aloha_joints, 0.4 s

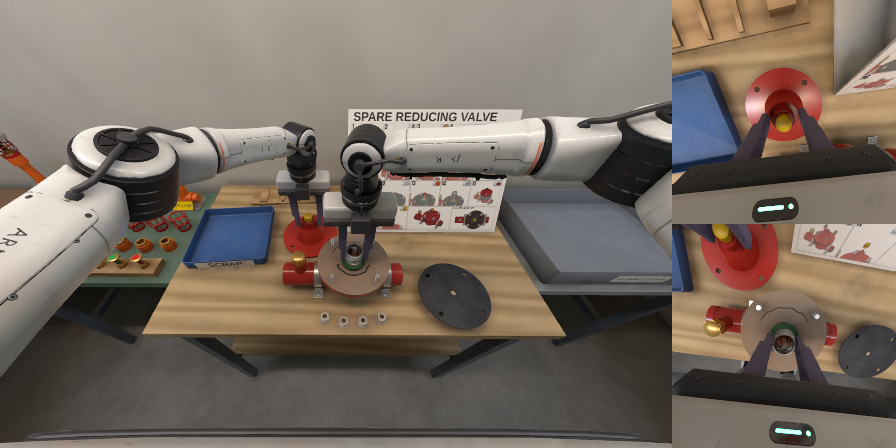R joints 95 19 -101 94 -86 80 -105, 446 -42 133, -1 0 -100, 0 -100 0, 40. L joints 90 1 -119 40 -67 72 -145, 607 81 70, 0 0 -100, 0 -100 0, 55. Torso joints 397. Base. Head 0 48. Camera 149 0 565, 67 0 -74, 0 -100 0
[1.574, 0.025, -2.070, 0.699, -1.174, 1.259, -2.532, 0.43, 1.655, 0.324, -1.769, 1.639, -1.497, 1.398, -1.840, 0.31, 0.397, 0.000, 0.000, 0.000, 0.001, 0.837]

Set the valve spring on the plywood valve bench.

[1.685, 0.120, -2.039, 0.841, -1.153, 1.294, -2.408, 0.43, 1.728, 0.312, -1.707, 1.649, -1.424, 1.476, -1.821, 0.27, 0.397, 0.000, 0.000, 0.000, 0.000, 0.837]
